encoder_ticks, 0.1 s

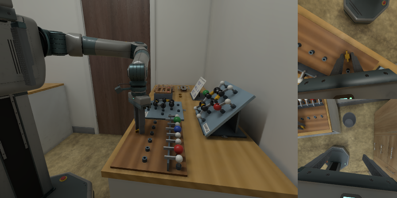R joints 122 41 -104 127 -66 83 -99, 453 -173 288, 0 0 -100, 0 -100 0, 128. L joints 84 45 -103 112 79 -75 -58, 546 233 13, 0 0 -100, -81 58 0, 29. Torso joints 657. Base. Camera 834 -285 337, -40 87 -29, 91 42 -2
3432,2519,870,3489,1292,2991,921,128,3005,2564,875,3318,2951,1189,1393,29,657,0,0,2048

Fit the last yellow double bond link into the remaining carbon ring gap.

3432,2519,870,3489,1292,2991,921,128,3005,2564,875,3317,2952,1189,1392,14,657,0,0,2048
